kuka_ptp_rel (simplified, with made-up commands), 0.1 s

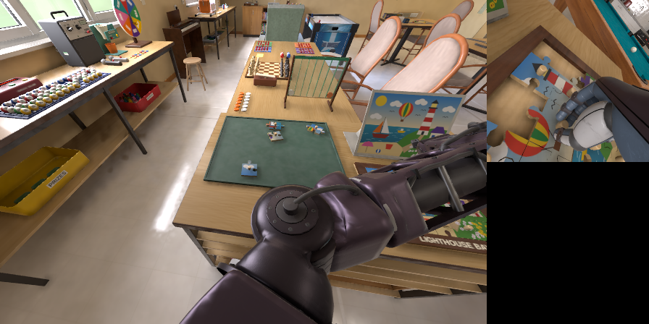R joints 73 138 -134 58 92 -49 95, -293 -641 32, 1 0 -100, -97 -23 -1, 9, tips 12 28 105, 20 48 105, 5 49 106, -8 35 51, -18 33 46. Torso joints 589. Base. Head -60 48. Camera 87 -72 509, 34 -58 -74, -87 -50 0

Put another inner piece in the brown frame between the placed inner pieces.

PTP_REL {A1 -0.20, A2 0.05, A3 0.16, A4 0.14, A5 0.05, A6 -0.06, A7 0.00}
GRIP(29.7)
SET_thumb({thumb_x 0.0, thumb_y -5.7, thumb_z -0.1})
SET_index({index_x -0.1, index_y 7.2, index_z -0.2})
SET_middle({middle_x 0.0, middle_y 6.3, middle_z -0.2})
SET_ring({ring_x 0.1, ring_y -0.3, ring_z 1.7})
SET_little({little_x -0.3, little_y -0.1, little_z 1.0})
